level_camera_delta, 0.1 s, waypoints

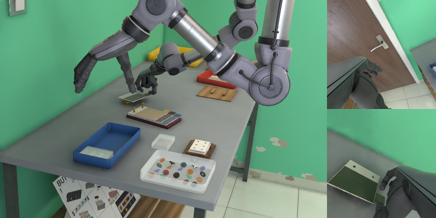R -35 597 1764, 0 100 0, -71 0 70, 15, tips 15 25 108, 23 67 110, 5 44 74, -11 40 66, -27 37 59. L -110 309 945, 0 100 0, 100 0 0, 96, tips 15 12 123, 26 -105 124, 5 -106 125, -16 -106 122, -40 -102 103. Base. Camera 626, 2 35 94, 100 -6 0

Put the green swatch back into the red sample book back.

R500510500500500500499t500500500i500500500m500500500r500500500l500501500 L499500500 B500500500
